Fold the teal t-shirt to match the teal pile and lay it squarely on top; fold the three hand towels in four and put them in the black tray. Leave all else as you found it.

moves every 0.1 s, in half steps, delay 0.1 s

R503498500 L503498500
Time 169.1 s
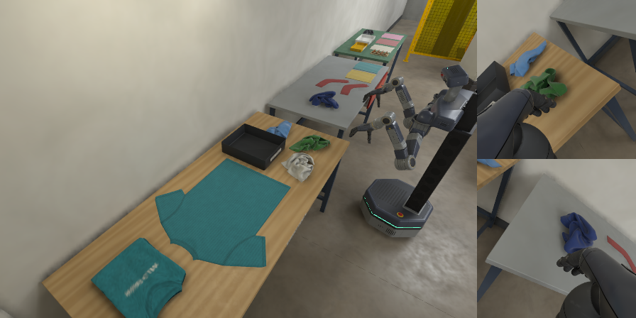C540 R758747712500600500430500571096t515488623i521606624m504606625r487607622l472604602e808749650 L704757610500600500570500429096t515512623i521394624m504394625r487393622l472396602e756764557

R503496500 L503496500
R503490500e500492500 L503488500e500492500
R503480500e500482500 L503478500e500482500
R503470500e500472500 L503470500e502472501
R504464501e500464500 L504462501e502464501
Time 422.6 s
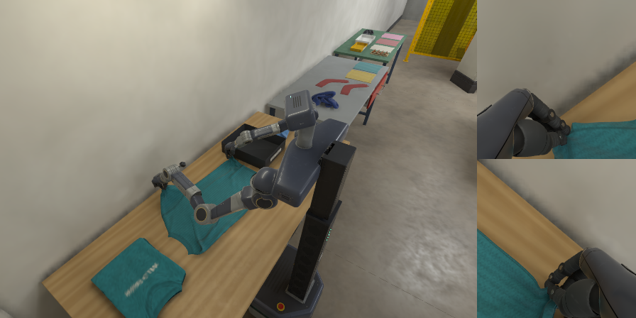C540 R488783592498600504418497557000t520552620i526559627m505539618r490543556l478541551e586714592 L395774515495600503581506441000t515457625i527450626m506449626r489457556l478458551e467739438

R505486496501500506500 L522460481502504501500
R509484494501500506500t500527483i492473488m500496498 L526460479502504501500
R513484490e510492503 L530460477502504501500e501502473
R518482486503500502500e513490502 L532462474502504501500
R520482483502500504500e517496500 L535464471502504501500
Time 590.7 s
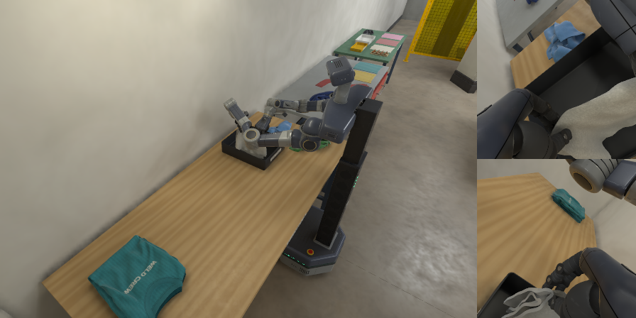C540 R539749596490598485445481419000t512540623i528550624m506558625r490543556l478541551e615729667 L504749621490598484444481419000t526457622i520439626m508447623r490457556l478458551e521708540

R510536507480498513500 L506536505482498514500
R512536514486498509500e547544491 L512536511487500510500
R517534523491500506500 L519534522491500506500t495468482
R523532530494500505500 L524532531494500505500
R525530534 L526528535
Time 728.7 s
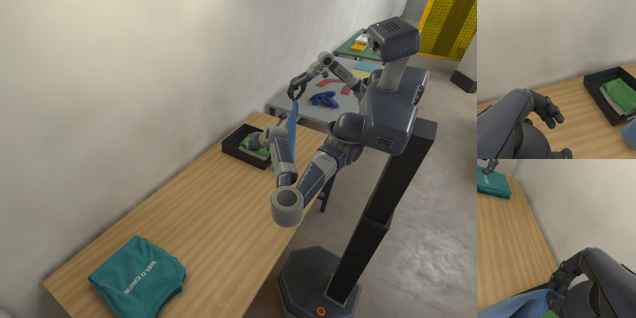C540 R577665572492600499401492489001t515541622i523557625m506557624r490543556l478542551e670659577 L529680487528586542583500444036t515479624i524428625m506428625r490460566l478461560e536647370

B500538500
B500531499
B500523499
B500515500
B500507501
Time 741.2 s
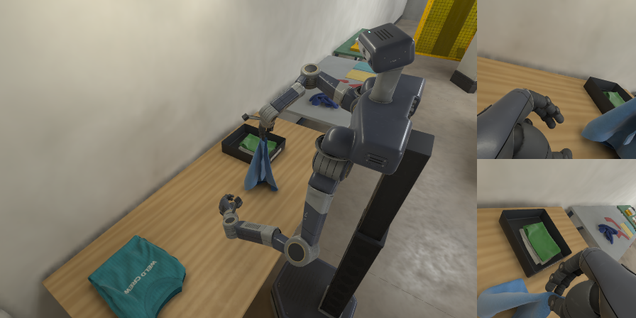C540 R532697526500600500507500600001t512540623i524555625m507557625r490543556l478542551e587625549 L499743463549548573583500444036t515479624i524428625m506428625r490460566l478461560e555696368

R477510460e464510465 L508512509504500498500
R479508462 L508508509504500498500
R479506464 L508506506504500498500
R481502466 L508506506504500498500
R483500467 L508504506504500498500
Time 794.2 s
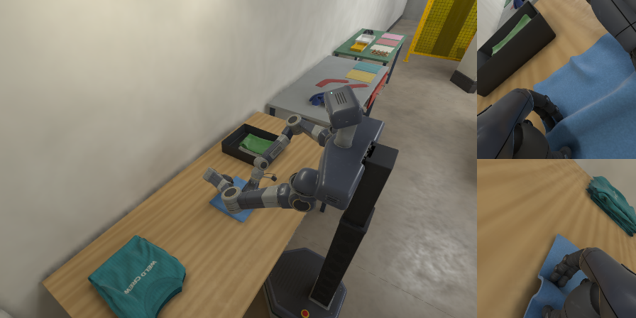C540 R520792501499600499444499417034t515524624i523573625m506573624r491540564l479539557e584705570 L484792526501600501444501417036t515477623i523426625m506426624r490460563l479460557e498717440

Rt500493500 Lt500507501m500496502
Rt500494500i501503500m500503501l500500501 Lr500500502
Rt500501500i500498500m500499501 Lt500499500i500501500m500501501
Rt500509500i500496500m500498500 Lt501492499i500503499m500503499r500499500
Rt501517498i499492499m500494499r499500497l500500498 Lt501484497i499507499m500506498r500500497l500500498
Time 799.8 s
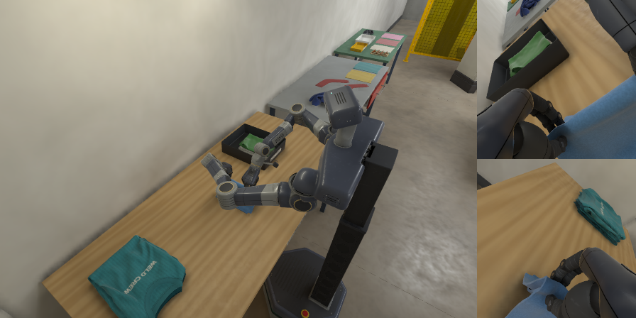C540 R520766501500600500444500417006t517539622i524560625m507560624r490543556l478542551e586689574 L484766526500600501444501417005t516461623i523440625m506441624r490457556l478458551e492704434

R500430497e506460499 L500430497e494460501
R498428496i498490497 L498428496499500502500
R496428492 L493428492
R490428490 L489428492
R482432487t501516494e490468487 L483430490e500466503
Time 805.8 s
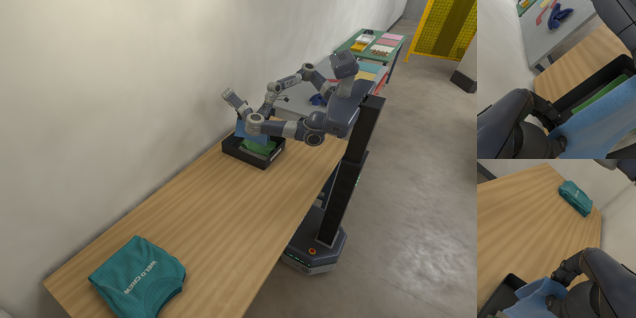C540 R542725598500600500444500417006t516539623i523560625m506560624r490543556l478542551e614668671 L506725623500600500444500417005t516461623i523440625m506441624r490457556l478458551e523682535

hold
hold
hold
hold
hold
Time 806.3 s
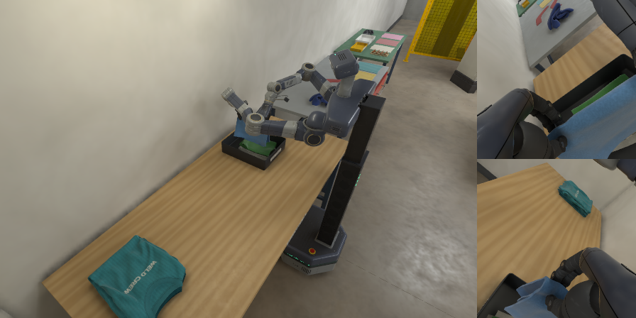C540 R542725598500600500444500417006t516539623i523560625m506560624r490543556l478542551e614668671 L506725623500600500444500417005t516461623i523440625m506441624r490457556l478458551e523682535

R504514501494500505500 L504514501494500505500
R506528505486500509500 L506528505487500508500
R509536512483500510500 L510534510484500511500
R510538513483500512500t501516494i499489496m500492496 L510538513482500514500
R513542512482500514500e537566531 L512540514479500514500t502483494
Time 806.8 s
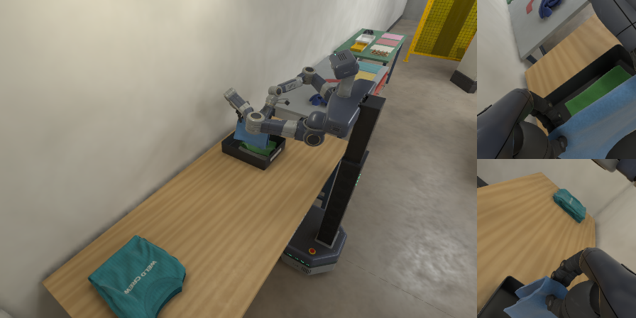C540 R543732599494599490445488418005t516539623i523560625m506560625r490543556l478542551e617676675 L506732624493599490445488417005t516462623i523440625m506442624r490457556l478458551e524682538

R514542515479500514500m500491496e543578530 L512540514479500514500i499510497
R515542516480500513500e543582523 L514542515482500514500
R516544519484500511500e544582515 L516544519484500511500t501482493e514504548
R517544523487500508500e546578509 L517542523487500508500i498511497m500508497
R522542527491500506500e546564505 L519540527492500507500
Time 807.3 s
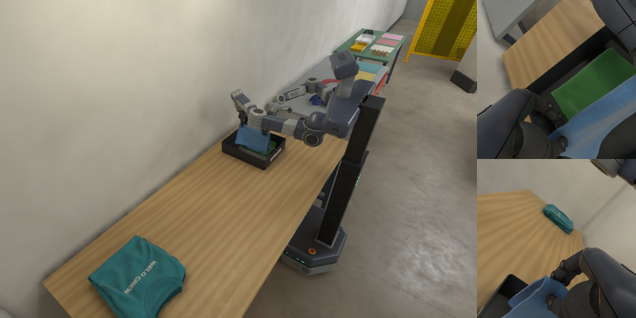C540 R545743603483595475447469421005t517540622i524560625m507560625r490543556l478542551e629697682 L509743628483595474447469421005t516462624i524441625m506442624r490457556l478458551e527683550

R525540529e542548504 L525540529t501481492
R524534531e538534503 L526534532m499508497
R526530535504498498500e533522503 L526530535504500498500i499511496
R527528538506498495500e531506506 L525526537508500496500t502480492
R526530535510500493500e518490506 L526528535512500494500
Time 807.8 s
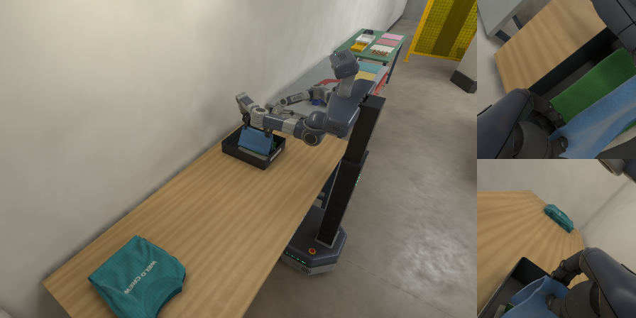C540 R552754613481594472448466422005t517540622i524560625m507560625r490543556l478542551e641708683 L516754638481594472448466422005t516463624i524442625m506443624r490457556l478458551e531687560

R523532533514500491500 L524530531513500492500
R521532528516500489500 L519532527516500489500
R519534524517500488500 L519536524518500489500
R516536519517500490500 L517536520517500490500
R512536517517500490500e486478502 L514536515516500489500t501480492
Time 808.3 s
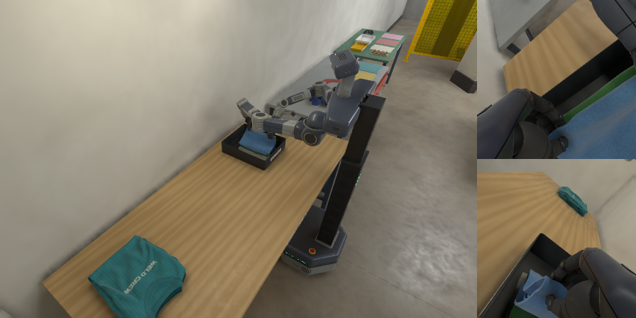C540 R559764622490598485445482418005t517539623i524560625m507560625r490543556l478542551e644704685 L522764647490598485445482418005t516462624i524442626m506443625r490457556l478458551e532696562

R512534514516500489500e480478500 L510536513516500489500
R510534510514500491500e477484497 L510534510514500491500i497511496
R507532508513500492500t501517493e480492497 L510532507513500492500m500509496
R506528505510500493500e482496497 L506528505512500494500
R506516502e485496496 L503516502
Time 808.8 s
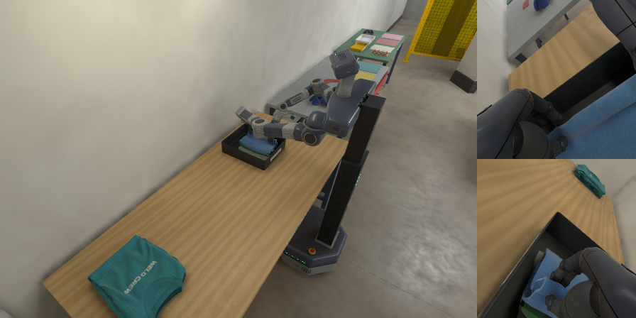C540 R561773627499600498444498417005t517539623i524559625m507559625r490543556l478542551e640700685 L525774651499600498444498417005t516461624i524441626m506442625r490457556l478458551e534706561

R503504500503500500500e496498499
Re494500498
hold
hold
hold
R501500498 L501498496
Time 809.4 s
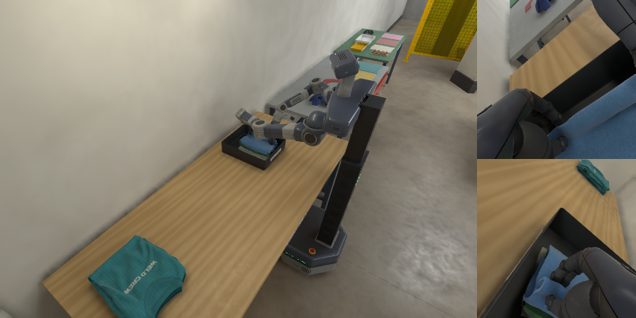C540 R562775627500600500444500417005t517539623i524559625m507559624r490543556l478542551e638699685 L525775652499600500444500417005t516461623i524441626m506442625r490457556l478458551e534707561

hold
hold
hold
R508498509 L508496509
R515496516t501517494 L514494518
R513496512t500516494i498490497m499492497 L513496512t501486495i499509497m500507497r499501502l500501501
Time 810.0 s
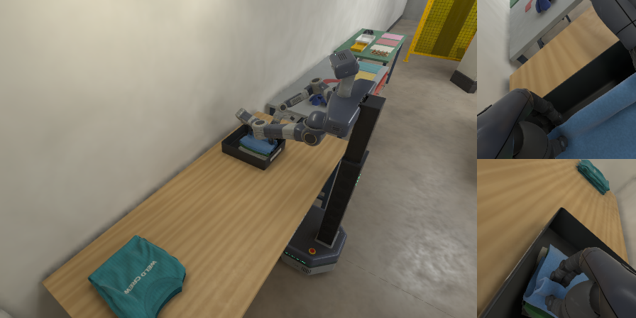C540 R562775628500600500444500417005t517539623i524559625m507559624r490543556l478542551e639699685 L525775652500600500445500417005t516461623i524441626m506442625r490457556l478458551e535707562

Rt500515494i498491497 Lt500497499i500503499m500501499r500501503l501502506
R501500498t500511496i499493498m499494498r500499502l500499501 L501500498t499504501i500499499m500498500r500502508l501502505
Rt499502499i500498499m500498499r500498506l500499503 Lt498505501m500498500r500501505l500501503
Rt499496501i500501500m500501500l501497506 Lt498504500i499500499l500500502
Rt499492501i500504500m500504500l501498507 Lt498505500i499498500m500497500r500500502l500500502
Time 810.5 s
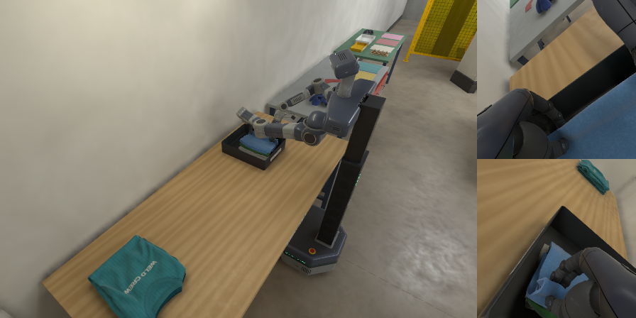C540 R564775630500600500444500417006t516538623i524559625m506559625r490542557l478541552e642699685 L527775655499600500445499417010t516465624i524439626m506440625r490459562l479460556e536707564

R503498500t499493501i500504500m500504500r500500502 L504498498t499505500i499497500
Rt499495500r500500502 Li500498500r500500502l500500502
Rt500499500i500501500m500501500r500500502 Lt501500500
Rt500498500i500502500m500502500r500500502 Lt501501500i501498500m500497500r500501501
Rr500500502 Lr500501501
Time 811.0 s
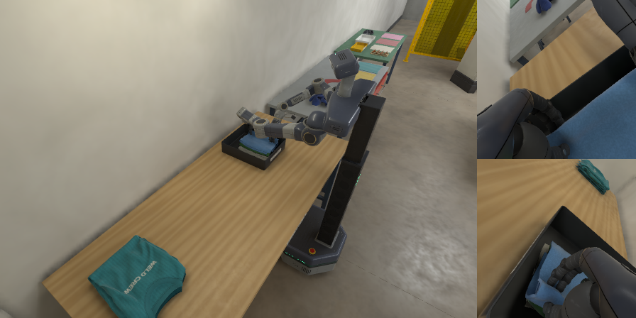C540 R564775630500600500444500417020t515529625i524564625m506564625r490541563l479539559e642699685 L527775655499600500445500417020t514472625i523436625m507437625r490459565l478461558e536707564

R501500498t500499500 L501498498i500498500
hold
Rt500497500i500503500m500503500 L504498498t500503500i500497500m500497500
R503498500
Rt500497500i500503500m500503500 Lt500503500i500497500m500497500
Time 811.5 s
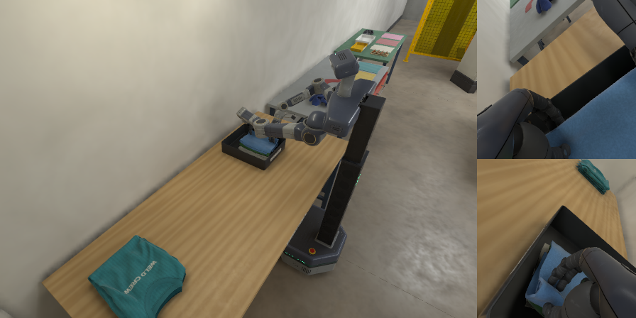C540 R564775630500600500444500417024t515527625i524566625m506566625r490541565l479539559e642699685 L527775655500600500444500417024t515473625i524433625m507433625r490460566l478461559e536707564

R503498500t500497500i500503500m500504500 L503498500t500504500i500497500m500497500
R502498501t500497500i500503500 Li500497500m500497500
R502498501t500495500i500505500m500504500 L504496501t500505500i500496500m500496500
R504498501t500497500i500503500 L504496501t500503500
R506492502t500496500i500504500m500504500 L506490502t500504500i500496500m500496500
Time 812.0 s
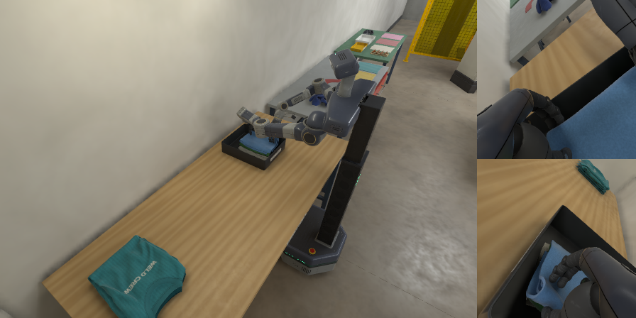C540 R564775631500600500444500417035t515522625i524572625m506572625r490541565l479539559e643699685 L527775656500600500445500417035t515478625i524428625m507428625r490460566l478461559e536707565

R506484505 L506482505
R505470506t500497500i500503500m500503500 L506470505t500503500i500497500m500497500
R506460505e509476504 L508460503
R504458501e505472504 L504458501
R501460498e497478500 L502460497
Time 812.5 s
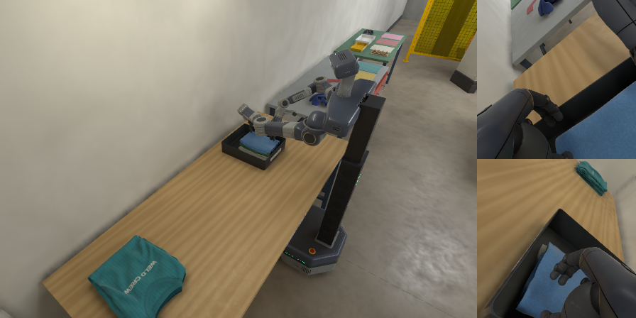C540 R566769633500600500444500417044t514517625i524577625m506577625r490541565l479539559e646696686 L529769657499600500444500417045t515483625i524423625m507423626r490460566l478461559e536705565

R498462496e497484500 L500460493
R498462493e496482499 L497460490e491474498
R497462488e492478501 L496462489
R494462485 L494464488
R497478490 L496478489
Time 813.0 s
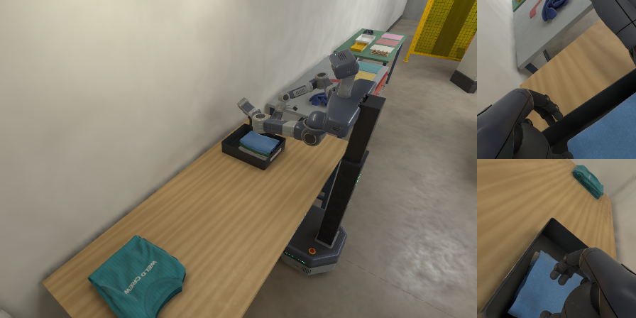C540 R565759632500600500444500417045t514517625i524577625m506577625r490541565l479539559e645689687 L528759657499600500444499417045t515483625i524423625m507423626r490460566l478461559e533698563

L499490494
hold
hold
R501498498
R500498497
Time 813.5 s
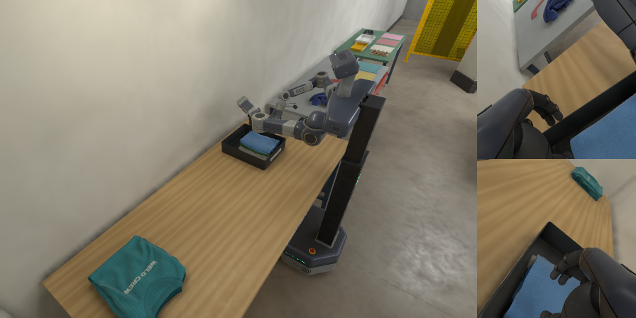C540 R564755631500600500444500417045t514517625i524577625m506577625r490541565l479539559e645688686 L527755656499600500444500417045t515483625i524423625m507423626r490460566l478461559e532697562

R503492500500502500500t501497500i500502500m500502500 L500494487501498498500t500502500i500498500m500498500
R506484505500508500500 L498482473501492498500
R511474508500512500500t500496500i500504500m500504500 L495472464500488500500t500504500i500496500m500496500
R513470510500512500500 L497470458500486500500
R514468511500514500500t500495500i500505500m500505500 L496468452500486500500t500505500i500495500m500495500
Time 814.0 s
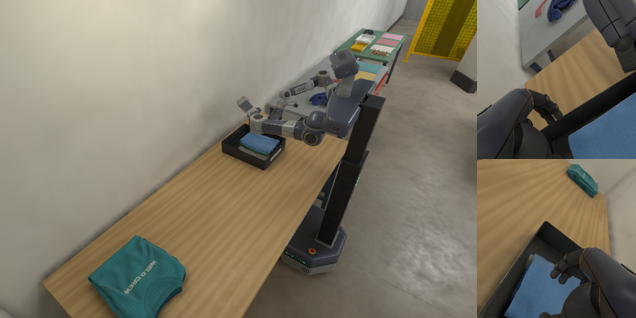C540 R565752633500600500440500420050t515514625i524579625m506580625r490541565l479539559e648686687 L527752651500600500449500414050t515485625i524421625m507420626r490460566l478461559e529695555

R516468512500516500500m500503500e524470498 L496468449500484500500
R516470515500518500500t500495500i500505500m500505500e525468497 L497470445500484500500t500506500i500495500m500495500e484470438
R516470515500518500500e528470496 L497470440500484500500
R518472513500518500500t500494500i500505500m500506500e528480496 L497470440500480500500t500506500i500495500m500495500
R518474513500520500500m500504500e536498499 L499474439498478499500
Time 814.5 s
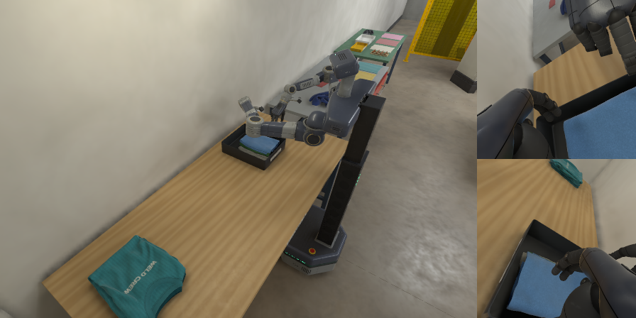C540 R570744637500600500428500430063t515508625i524586625m506586625r490541565l479539559e656678686 L525744637500600500462500407064t515493625i524414625m507414626r490460566l478461559e523687537

R519478514500522500500t500494500i500506500m500506500e534504498 L500478437498478499500t501506500i500494500m500494500
R521478516500522500500m500504500e532508497 L501478436500478500500
R521478516501524498500t500494500i500506500m500506500e531502496 L501478433500478500500t500506500i500494500m499494500
R520480513501524498500m500504500e531498496 L501480433500478500500
R519480512500522500500t500495500i500505500m500505500 L502482434500478500500t500505500i500495500m500495500
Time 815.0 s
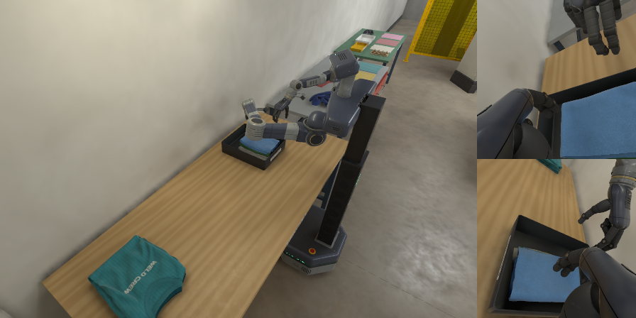C540 R574738641500600500417500445077t515501625i524593626m506593625r490541565l479539559e667677685 L525738622499600500481500402078t515500625i524407626m507407626r490460566l478461559e524678517

R519482512500522500500e530492493 L504482435498478499500e517488435
R520486513500522500500t500495500i500505500m500505500e529496492 L505484436498478499500t500505500i500495500m500495500e515512436
R519488512500520500500e528498493 L506488439500480500500e515526436
R517490510500518500500t500496499i499503499m500505500e525500494 L505490444500482500500t500504499i500497499m500495499e518520443
R517492510500518500500 L505492444498482499500e521510448
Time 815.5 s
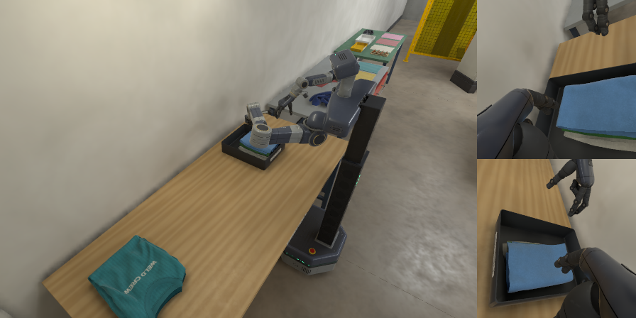C540 R580733645500600500406500466095t515492624i524603625m506601625r490541565l479539559e676676683 L525733602500600500504500400095t515508624i524397625m506399626r490460566l478461559e528676498

R516494509500516500500t500497499i500503499m500504500 L506494449500484500500t500503499i500497499m500496500e522508454
R514494508500514500500e516500495 L507496455500486500500
R512496504500512500500e510508497 L505498466498490499500
Re503506500
L501498498500498500500
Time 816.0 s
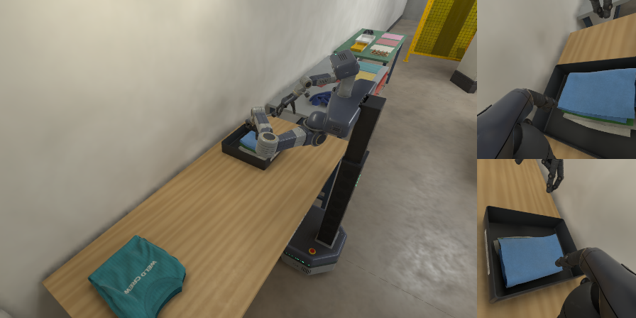C540 R583731647500600500402500480096t515488623i524605625m506606625r490541565l479539559e682675681 L526732589500600500519500402096t515512623i524395625m506394625r490460566l478461559e535677486

hold
hold
hold
hold
hold
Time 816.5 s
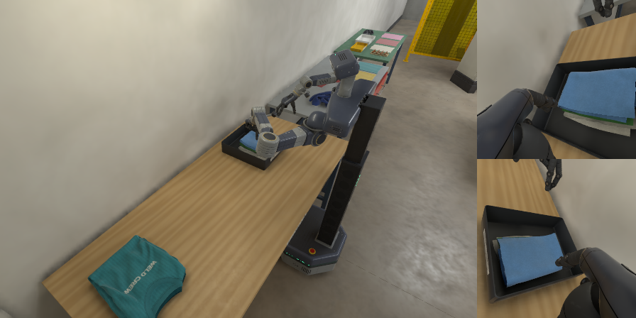C540 R583731648500600500402500481096t515488623i524605625m506606625r490541565l479539559e682675681 L526731589500600500520500402096t515512623i524395625m506394625r490460566l478461559e535677486

hold
hold
Le496522499
Le493542500
Le492548504
hold
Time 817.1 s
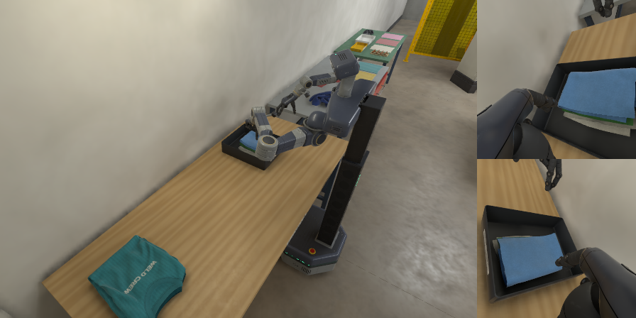C540 R583731648500600500402500481096t515488623i524605625m506606625r490541565l479539559e682675681 L526731589500600500520500402096t515512623i524395625m506394625r490460566l478461559e534682485

hold
hold
Re496510502
Re494528505
Re494544508
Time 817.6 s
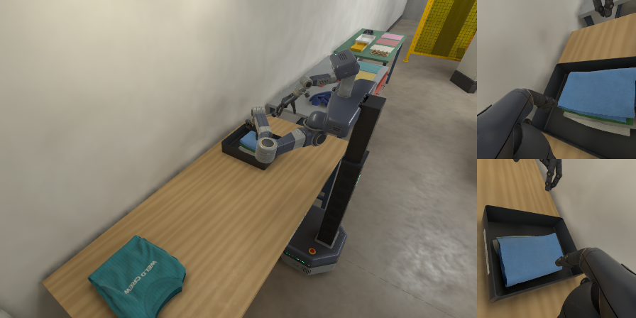C540 R583731647500600500402500481096t515488623i524605625m506606625r490541565l479539559e682676681 L526731589500600500520500402096t515512623i524395625m506394625r490460566l478461559e534685486

Re492544507
hold
hold
hold
B496500500
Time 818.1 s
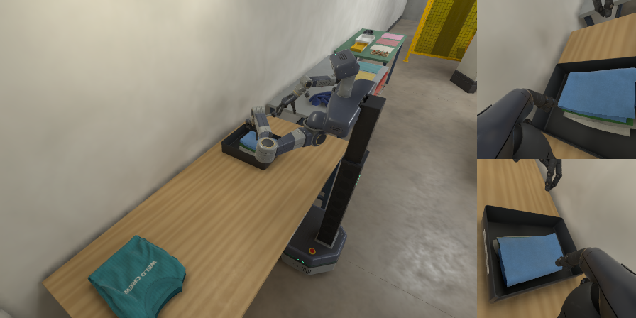C540 R583731648500600500402500481096t515488623i524605625m506606625r490541565l479539559e681684683 L526731589500600500520500402096t515512623i524395625m506394625r490460566l478461559e534685486

B487500500
B475500500
R509496494502500501500 B464500500
B454500500
B446500500
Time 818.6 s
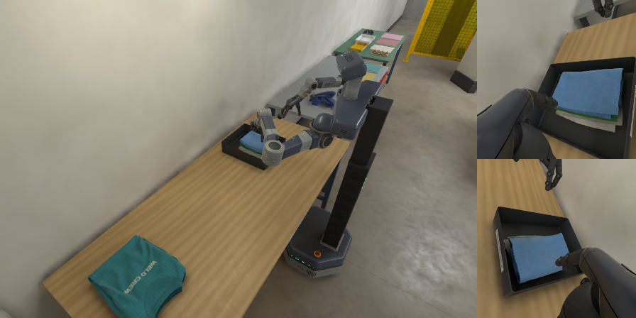C540 R593732641500600500402500481096t515488623i524605625m506606625r490541565l479539559e690683677 L536732583500600500520500402096t515512623i524395625m506394625r490460566l478461559e542685480

B441500501
B438500501
B436500500
B437500500
B441500500
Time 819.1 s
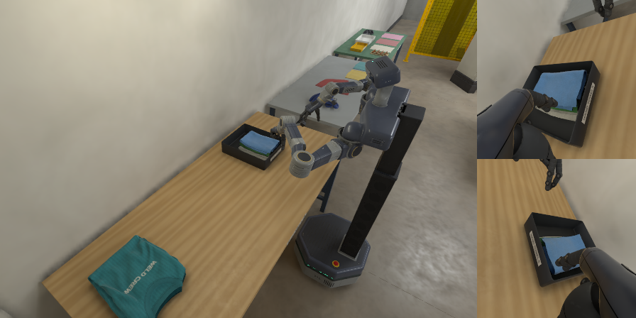C540 R622731622500600500402500480096t515488623i524605625m506606625r490541565l479539559e717683659 L565731563500600500520500402096t515512623i524395625m506394625r490460566l478461559e569685461

B446500500
B453500501
B462500501
B473500500
B485500500
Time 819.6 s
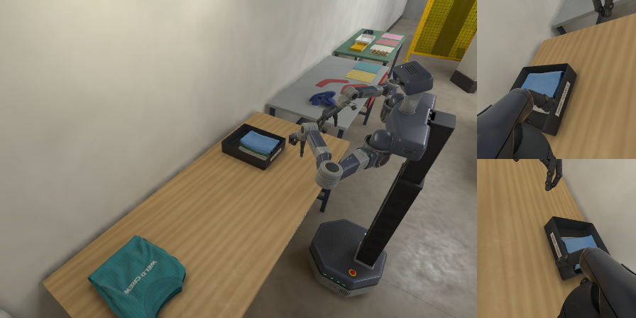C540 R643731607500600500402500480096t515488623i524605625m506606625r490541565l479539559e740683643 L586731549500600500520500402096t515512623i524395625m506394625r490460566l478461559e593685446

hold
hold
hold
hold
R508496496
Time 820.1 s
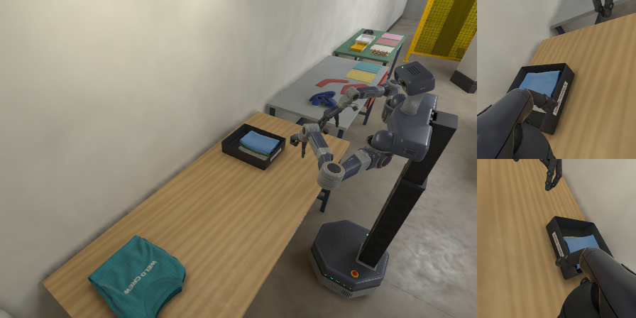C540 R644732606500600500402500480096t515488623i524605625m506606625r490541565l479539559e743683641 L588732548500600500520500402096t515512623i524395625m506394625r490460566l478461559e596685444

hold
hold
hold
R500500500 L500500500
hold
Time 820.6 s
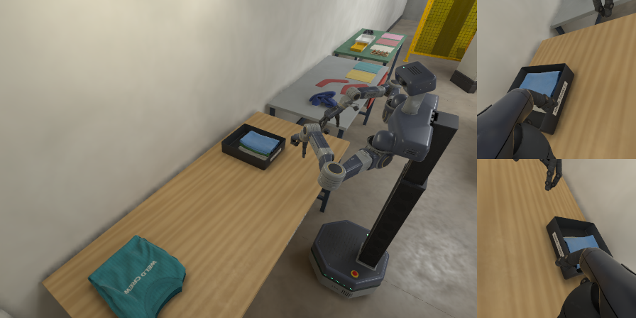C540 R645731606500600500402500480096t515488623i524605625m506606625r490541565l479539559e743683641 L588731547500600500520500402096t515512623i524395625m506394625r490460566l478461559e596685444

hold
hold
hold
hold
hold
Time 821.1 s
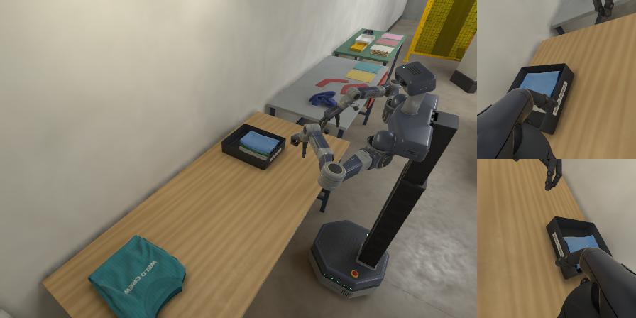C540 R646731606500600500402500480096t515488623i524605625m506606625r490541565l479539559e743683641 L589731547500600500520500402096t515512623i524395625m506394625r490460566l478461559e596685443

hold
hold
hold
hold
hold
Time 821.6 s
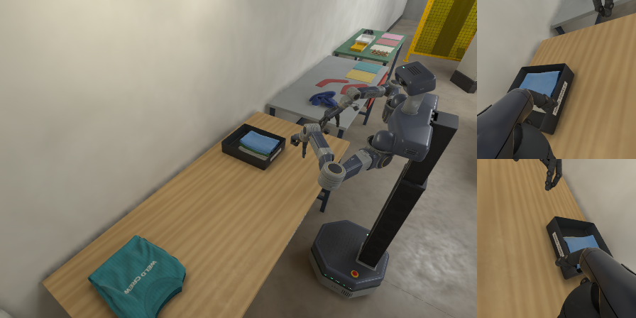C540 R645731606500600500402500480096t515488623i524605625m506606625r490541565l479539559e743683641 L588731547500600500520500402096t515512623i524395625m506394625r490460566l478461559e596685443

hold
hold
hold
hold
hold
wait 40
done
